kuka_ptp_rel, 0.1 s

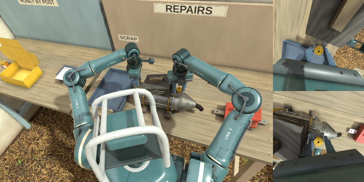R joints 127 21 -106 85 -55 91 36, 454 -68 175, -1 1 -100, 41 -91 -1, 36. L joints 121 35 -98 90 -65 99 -27, 462 156 174, 0 -1 -100, -99 -14 0, 36. Torso joints 268. Base. Camera -171 -165 921, 57 31 -76, 33 -93 -13

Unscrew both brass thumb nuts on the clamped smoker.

R: PTP_REL {A1 1.36, A2 -0.59, A3 -2.44, A4 0.06, A5 1.63, A6 -1.58, A7 11.56}
L: PTP_REL {A1 -0.72, A2 0.20, A3 0.89, A4 0.48, A5 -0.90, A6 0.23, A7 -12.57}
SET_torso({t1 2.2})
